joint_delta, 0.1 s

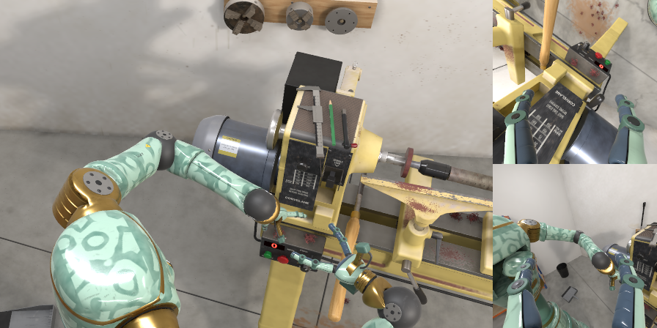R joints 45 29 -7 102 127 -91 60, 339 -92 1361, -28 96 -7, 95 26 -18, 83, tips 0 -49 96, 0 49 97. L joints 56 38 -76 105 -147 81 -132, 434 115 1054, 48 9 -87, -84 34 -43, 83, tips 0 50 96, 0 -49 97. Torso joints 582. Camera -32 -456 2226, 32 52 -80, 88 -48 4

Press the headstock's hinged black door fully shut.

done
